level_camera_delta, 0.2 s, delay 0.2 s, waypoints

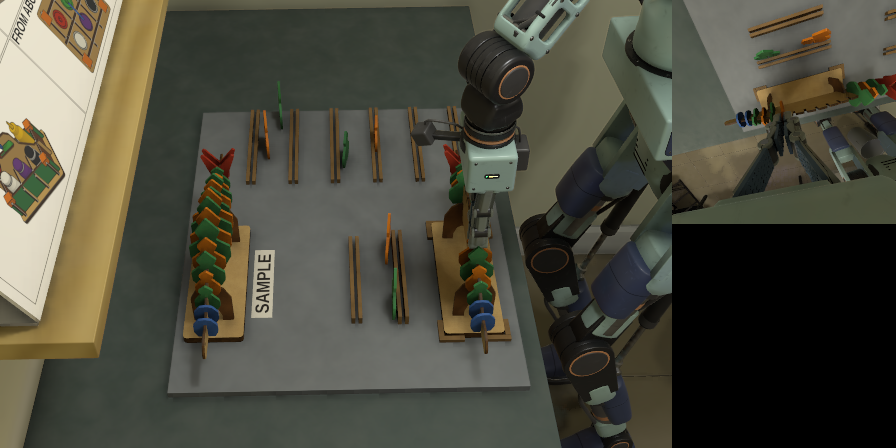R 187 931 882, 3 100 1, -2 -1 100, 3. Base. Camera 1097, -1 72 70, 100 1 0

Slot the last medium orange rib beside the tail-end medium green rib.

R500483503499500500506 B500500500
